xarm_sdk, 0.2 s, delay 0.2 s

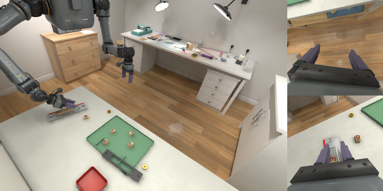R 427 -282 872, 19 76 -62, 97 -23 2, 36. L 519 124 976, 8 -12 -99, -98 19 -10, 94. Base. Camera 1236 -492 1580, -50 59 -63, 71 70 10
right.set_servo_cartesian([427.1, -281.7, 871.9, 177.7, -51.4, 78.7])
right.set_gripper_position(328)
left.set_servo_cartesian([518.9, 124.1, 976.5, -174.4, -5.7, -101.8])
left.set_gripper_position(850)
base.move(0.0, 0.0, 0.0)

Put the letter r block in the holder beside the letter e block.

right.set_servo_cartesian([428.0, -280.6, 871.8, 177.7, -51.4, 78.7])
left.set_servo_cartesian([519.8, 124.6, 977.0, -174.4, -5.7, -101.8])
base.move(59.6, 55.9, -4.9)
